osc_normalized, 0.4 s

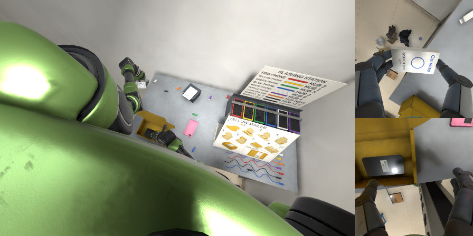R 190 213 932, 12 0 -99, 15 -99 2, 126, tips 0 -84 140, 12 83 141, -12 83 141. L 471 613 944, -9 21 -97, 62 -75 -22, 84, tips 0 52 145, 12 -49 147, -12 -48 146. Base. Head 30 69. Camera 81 31 1815, 31 18 -93, 50 -86 0

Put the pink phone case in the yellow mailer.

[0.094, -0.439, 0.034, -0.313, 0.201, 0.451, -1.00, 0.000, 0.000, 0.000, 0.000, 0.000, 0.000, 0.000, 0.000, 0.000, 0.000, 0.000, 0.000, 0.000, 0.000, 0.000, -0.09, 0.000, 0.000, 0.000, 0.000, 0.000, 0.000, 0.000, 0.000, 0.000, 0.000, 0.000, 0.000, 0.000, 0.000]
